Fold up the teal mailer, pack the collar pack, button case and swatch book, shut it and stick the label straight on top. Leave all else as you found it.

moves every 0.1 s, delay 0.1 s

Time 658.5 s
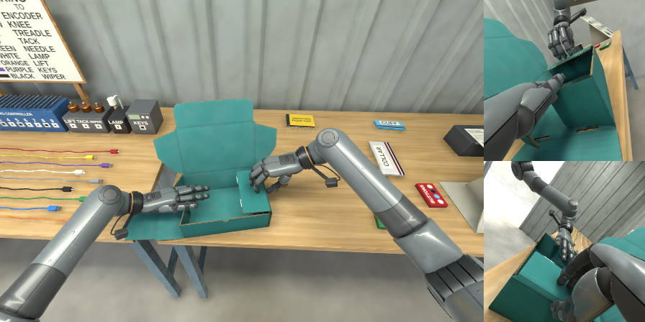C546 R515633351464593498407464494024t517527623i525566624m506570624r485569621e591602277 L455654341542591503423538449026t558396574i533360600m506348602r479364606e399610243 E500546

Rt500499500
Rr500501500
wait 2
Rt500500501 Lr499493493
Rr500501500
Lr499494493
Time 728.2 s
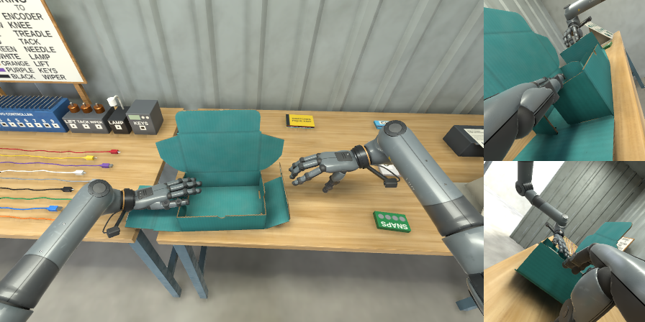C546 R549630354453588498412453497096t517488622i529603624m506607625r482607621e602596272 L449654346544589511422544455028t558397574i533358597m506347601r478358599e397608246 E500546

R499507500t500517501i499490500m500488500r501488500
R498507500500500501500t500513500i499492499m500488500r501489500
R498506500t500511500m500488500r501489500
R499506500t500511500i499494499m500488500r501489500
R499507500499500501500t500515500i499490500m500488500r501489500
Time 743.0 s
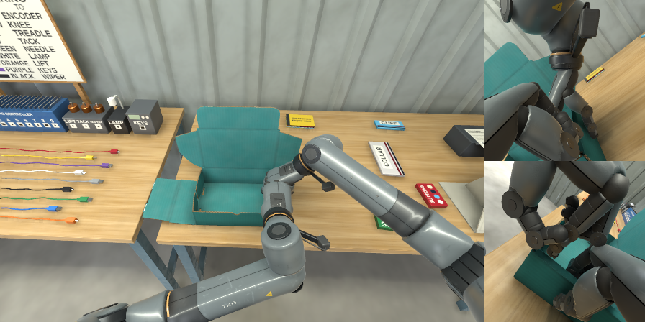C546 R526646351501600500400501500003t517536624i524555621m506555620r486558621e596596280 L524632340502588547497547412000t535457585i522465618m506456575r487460567e440620262 E500546

L500507500
Li501484506
Rt505526489i499483491m500489493r500504501 Li501483507
Li502482507
Ri499485493m500491495r500498499 Li502480508
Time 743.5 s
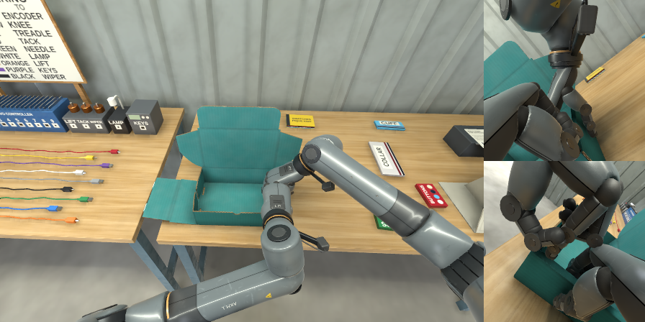C546 R526646351501600500400501500003t517536624i524555621m506555620r486558621e596596280 L525632340502588548497548412000t535457585i522465618m506456575r487460567e441621262 E500546

L500508501i502479508
L500511501i502477509
Ri499483491m500489493r500502501 L500514501
L499517501t495505496i502475509
Ri499485493m500491495r500497499 L499518501t496506495i502475509
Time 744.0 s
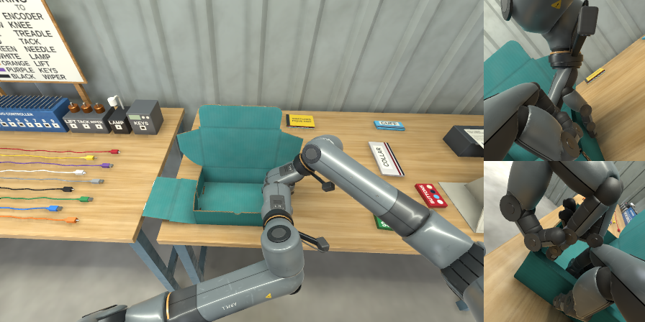C546 R526646352501600500400501500003t516536624i524555621m506555620r486558621e596596281 L525632340503587548497548413000t532459582i523458622m506456575r487460567e441621262 E500546

Lt498502498i502477506
Lt498500498i501484503
Ri499483492m500488493r500504501 Li501493501
Lt498499499i500497501
Lt498499499i500499500
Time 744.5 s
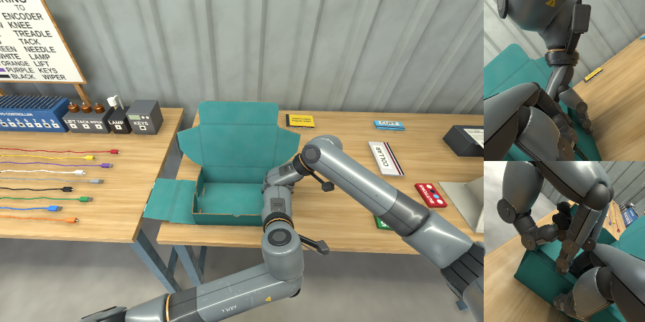C546 R526646352501600500400501500003t516536624i524556622m506556620r486558621e596596280 L525634340503587549497549413000t529459582i524441627m506456575r487460567e440621262 E500546

Rt505524491i499487493m500491495r500495498 Lt498498499i500502500
Rt502511497i499494498m500496498r500497499 L495512504t498498499i500505499
R500501500t500499500i500501500m500501500r500501500 L494512503t497499499i499506499
L493513503t497499499i499508498
R500501500t500499500i500501500m500501500r500504501 L492513502i499510497
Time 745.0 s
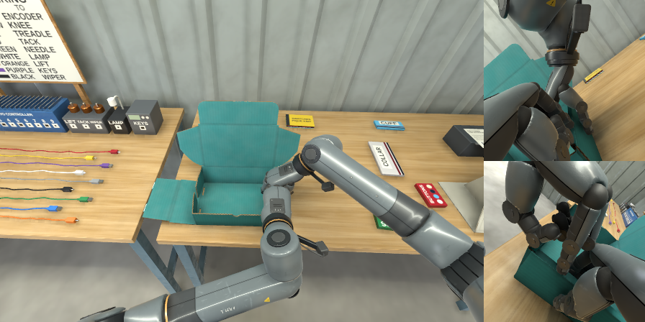C546 R526646351501600500400501500006t516534624i524557622m506557621r486558621e596596280 L525634339503587549497549413000t525457581i525440627m506456575r487460567e439621262 E500546

Rt500499500i500501500m500501500r500503500 L492512502t499499499i499512497
R500500501 L492512502i499514496
Rr500501500 Li499516495
Rm500500499 Li499517495
Ri500499499 Li498518494
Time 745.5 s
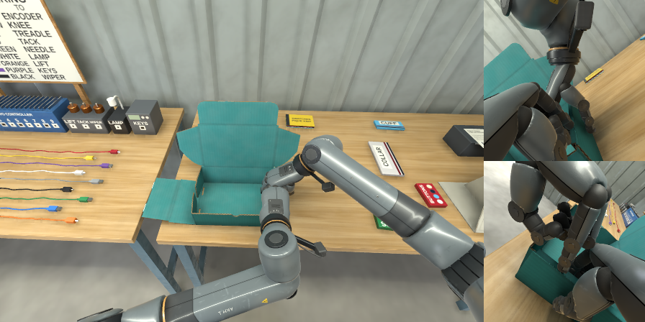C546 R526646351501600500400501500010t516533624i525559623m506559621r486562621e596596280 L524634339504587549497549413000t524456581i525441627m506456575r487460567e438621261 E500546

Li498519494
Rm500499499 Li498520493
R499500501 Li498521493
Ri500498499 L495513501i498520492
R498500502
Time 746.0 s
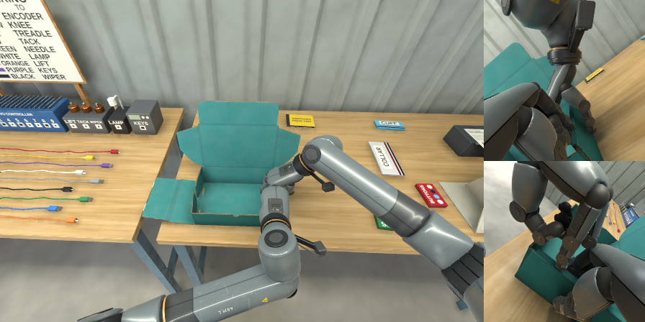C546 R526646351501600500400501500010t516533624i525560622m506559620r486562621e596596280 L524634339504587549497549413000t524456581i524446626m506456575r487460567e439621261 E500546

Rm500499500
Ri500498500 Li499515494
Li499515494
hold
L496511499i499516493
L496501498i499518492e498499502
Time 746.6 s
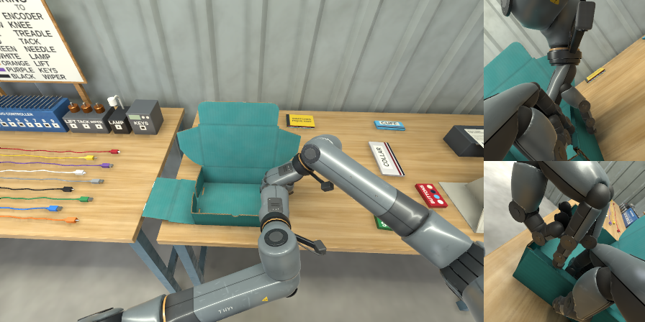C546 R525646351501600500400501500009t516533624i525558622m506558620r486562621e596596280 L524634340503587549498549413000t524456581i524450625m506456575r487460567e439621261 E500546

L496490496i499517492e499499503
Rm500498500 L496480496t500499500e500499502
R500500500m500497500 L491475496498502501500i500503498e495499501
L480480497495507502500i500498501e480497499
Rt501500499 L468486498492512502500i500496502e466496497
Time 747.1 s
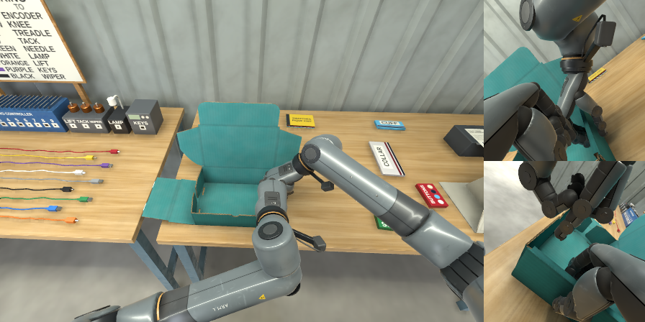C546 R525646351501600500400501500008t516532624i525558622m506557621r486562621e596596280 L520625337503589545494545411000t524457581i523460620m506456575r487460567e437620261 E500546

Ri500501500 L462489499491514502500i500496502e459493495
Ri500501500 L461491499491514502500i500497501e458490495
Ri500500501 L461491499491514502500
Rt500502500i500498500 L461491499491514503500
Ri500497500m500499500 L461491499491514503500i500499500
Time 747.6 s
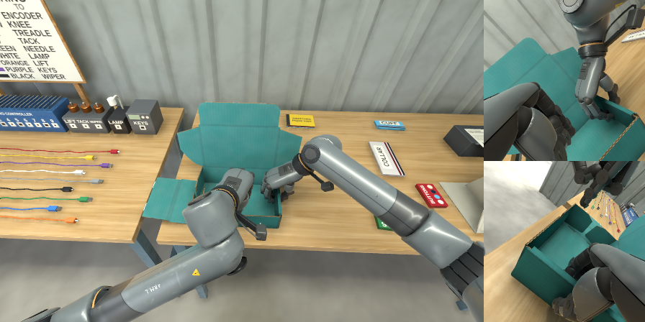C546 R525646351501600500400501500009t517532623i525558622m506556621r486562621e596596280 L499620336509595528469530410000t524457581i523453624m506456575r487460567e417616259 E500546

L466493498492512502500
L482496499496507501500
Ri500498499 L495499500
Rt500503499i500498499m500499499
hold
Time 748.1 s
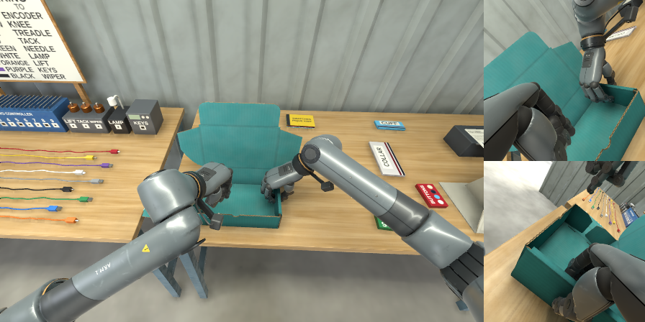C546 R525646351501600500400501500008t517531624i524556622m506556621r486562621e596596280 L488618335510598519456521413000t524457581i523453624m506456575r487460567e403609257 E500546

Ri500498499
Rt500499500i500501500m500502500r500504500
Rt500490500i501512502m500513503r499509500
Rt500484499i502519502m500518503r499509500
Rt500487500m500516503r499510500
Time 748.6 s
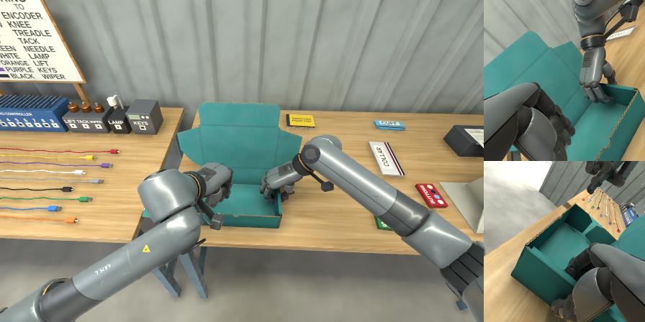C546 R525646351501600500400501500020t516526624i525563623m506563622r486568621e596596280 L488618335510598519456521413000t524457581i523453624m506456575r487460567e403609257 E500546

Rt500494500
hold
Ri500501501
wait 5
R500497501500501501500
R501487504500503502500
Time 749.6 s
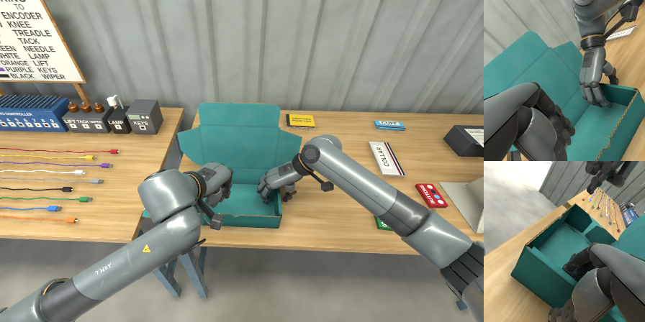C546 R525646351501600500400501500042t516517623i526576625m506575624r485576621e596596280 L488618335510598519456521413000t524457581i523453624m506456575r487460567e403609257 E500546

R502475505500504502500
R502465503500503503500
R505464499500501505500
R516474493501500508500
R522485490501500509500
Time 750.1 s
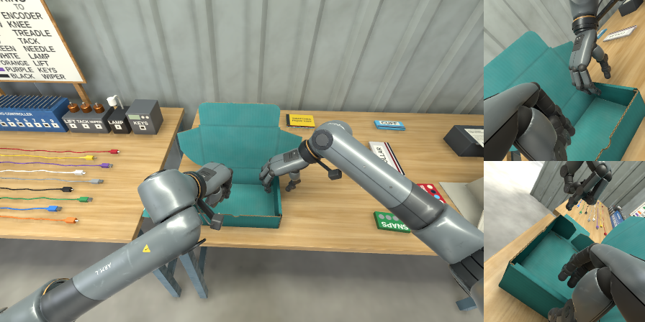C546 R527632353495600500400495505042t516517623i526576625m506575624r485576621e599593279 L488618335510598519456521413000t524457581i523453624m506456575r487460567e403609257 E500546

R515494493500500506500
hold
R499500500 L499500500
hold
R500501500
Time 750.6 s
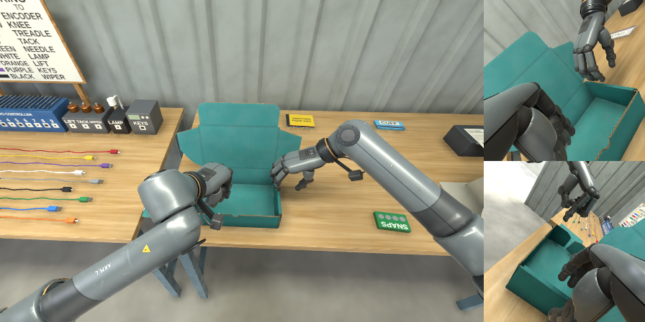C546 R532628350486599501401486505042t516517623i526576625m506575624r485576621e604593274 L488618335510598519456521413000t524457581i523453624m506456575r487460567e403609257 E500546

R502505500
R503509500
R501512500
R500513500
R500510500
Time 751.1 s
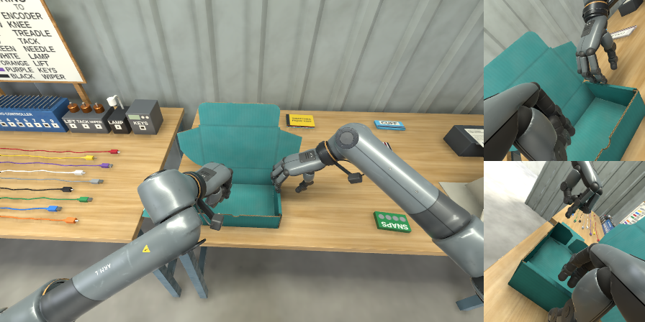C546 R533631350486599501401486505042t516517623i526576625m506575624r485576621e603593273 L488618335510598519456521413000t524457581i523453624m506456575r487460567e403609257 E500546

R500508500
R501508500m500501501
R501510500
R501510500
Rm500502503
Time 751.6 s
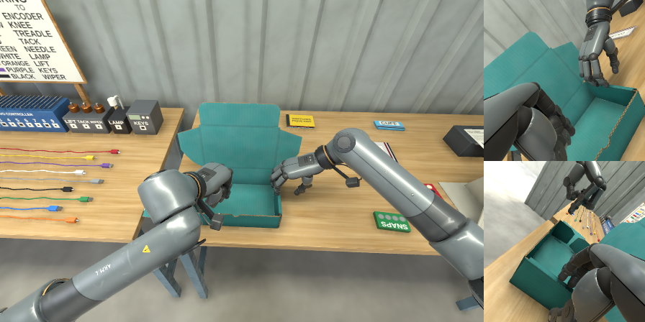C546 R532634351485599502401485504041t516517623i526575625m506575623r485576621e603595274 L488618336510598519456521413000t524457581i523453624m506456575r487460567e403609258 E500546

hold
hold
R502512500
R502513500m500503503
R502515500498500498500m500503504
R502517500i500501499
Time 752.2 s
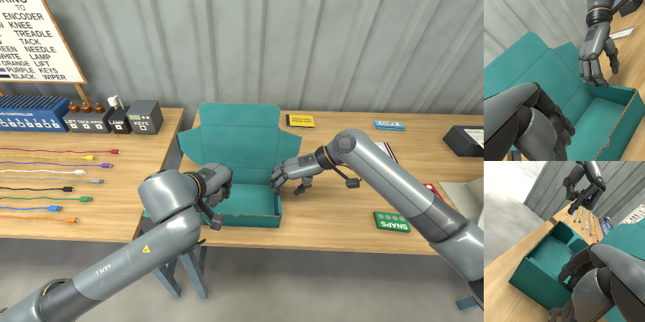C546 R532634351484599502401484504041t516517623i526575625m506575623r485576621e603595274 L488618336510598519456521413000t524457581i523453624m506456575r487460567e403609258 E500546

hold
Rm500504505
hold
Ri500499501
R502514500m500505505 L498501503499501500500
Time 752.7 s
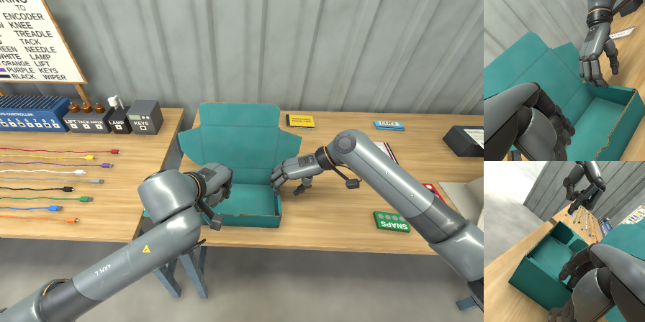C546 R532634351483599503402483504042t516517623i526576624m506575624r485576621e603595274 L488618336510598519456521413000t524457581i523453624m506456575r487460567e403609258 E500546

R502507500 L485501507498507501500
R500498500m500505505 L471502510498514502500
R492491501498500496500m500505503 L464501511498517502500
R481485503499500495500 L464499510498518501500
R466484505500500493500m500498497 L464499508498518501500
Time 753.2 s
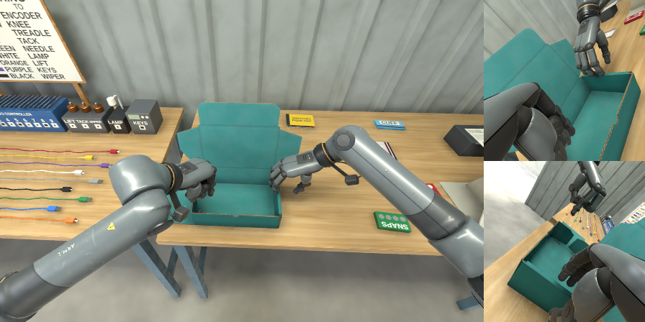C546 R530631350487599501401487504044t516517623i526575625m506580629r485576621e603594273 L476618338510598514439517423000t524457581i523453624m506456575r487460567e393601255 E500546

R453492507500500491500m500496497 L464500508498517502500
R453507508499500492500m500496497 L464502509498517502500
R460521507500500494500 L463503510498517502500
R475538504 L459506510498516503500
R489547501500500499500 L455509509498515504500
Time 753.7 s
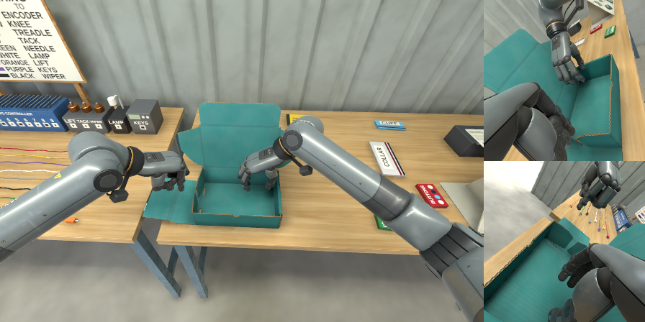C546 R509634354500600500400500504042t516517623i526575625m506575625r485576621e590594287 L456619343510599508417513446000t524457581i523453624m506456575r487460567e381583254 E500546

R497541499 L454511509498515504500
R499528499 L454513510498515504500
R499521500 L452514510498514505500
R500517500 L452514510498514505500
R501510500 L452514510499514505500
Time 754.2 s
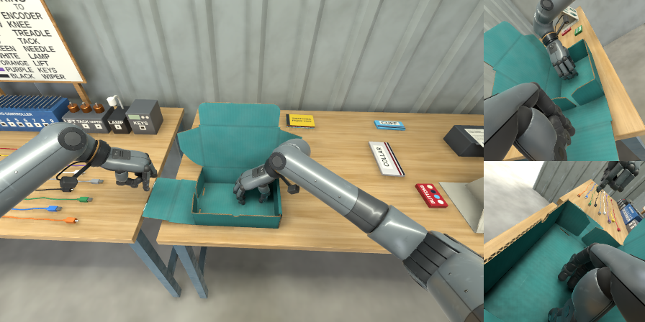C546 R507652354500600499400500504041t516517623i526575625m506575625r485576621e585599286 L429626348504600503405505471000t524457581i523453624m506456575r487460567e379578257 E500546

R502508499t500501500i500501500m500501500 L453515510499514505500
Ri500501500 L453516511498514505500
Rt501501500i500502500 L456514510498513505500
L473509507499508504500
L491503503
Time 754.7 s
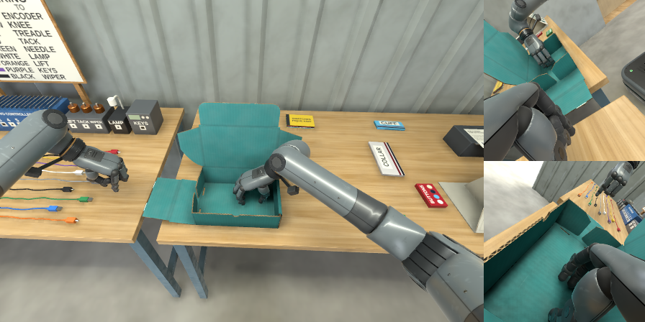C546 R507652354500600500400500504042t516517623i526575624m506575624r485576621e584599286 L404634353497600500400497496000t524457581i523453624m506456575r487460567e383578268 E500546

hold
Rt501501501
Rt501501501i500502501
hold
L500502502
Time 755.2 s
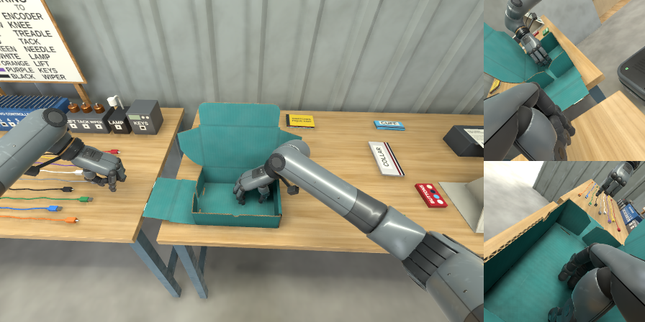C546 R507652354500600500400500504041t516518624i526575625m506576624r485576621e584599286 L404634353496600500400496496000t524457581i523453624m506456575r487460567e383578268 E500546

Rt501501500
L500501502
Ri500503500
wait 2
Lt502498501i500498501m500500501
Rt502501500 Lt512487506i503466505m500500515r500501506
Lt525473508i506434496m500471544r500493530
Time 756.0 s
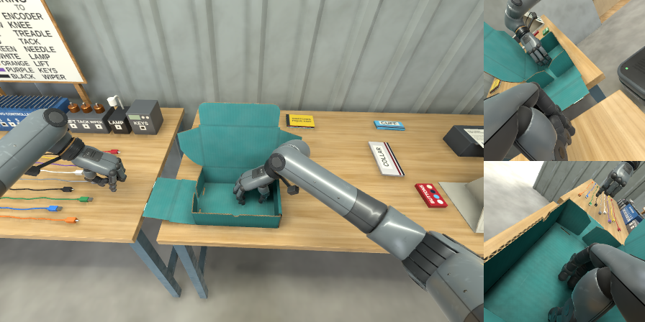C546 R507652354501600500400500504041t517518624i526575624m506576624r485576621e584599286 L404634353496600500400496496000t525456581i524450625m506456576r487460567e383578269 E500546

Lt530461502i508423480m500419542r497453551
Lt523458491i507438468m500400511r492402526
Lt510466485i504465474m500427485r492411501
Lt499480488
Ri500503501 Lm500490491
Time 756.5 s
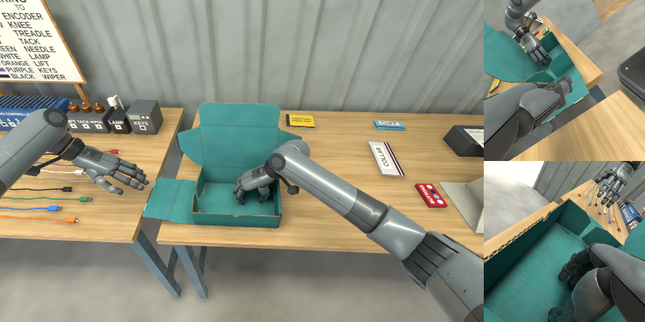C546 R507652354500600500400500504041t517518624i526576624m506576624r485576621e584599286 L404634353496600500400496496027t563402578i533362603m506356610r479367608e383578269 E500546

Lt496497498m500493493r499492492
L493510502500501501500
R501509500 L480527502500501503500
R501510500t502500500 L477538502500500503500
L485540502
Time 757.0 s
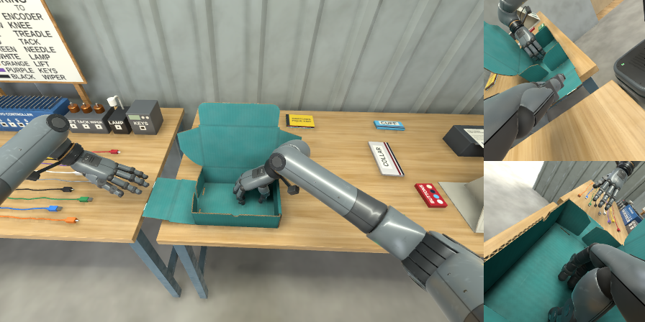C546 R507652355500600500400500504041t517518624i526575625m506576624r485576621e584599287 L398641354494600500400494497027t558397574i533361601m506347602r478356597e384580270 E500546

L498535502
L509524501
L519513500
L528507500500500499500e500504497
Ri500505500 L536504500499501497500m500493493
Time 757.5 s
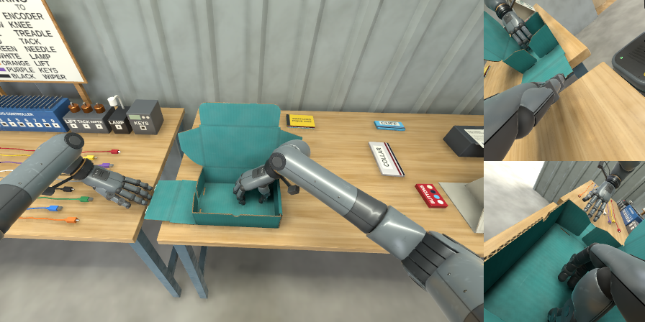C546 R507652355500600500400500503042t517516624i526574625m506576625r485576621e585599286 L401654353493600500400493496021t558397574i533361601m506358612r478356597e389585271 E500546

R501510499500501500500t501503500 L539502500m500486486
R502510499t501504500i501507501 L539501500500501498500m500486486
L536500500i500497496m500488487
Rt501504500i500505501 L532496500500501497500i500497496m500493491
R501510499 L527490500500500493500i500497496m500493491
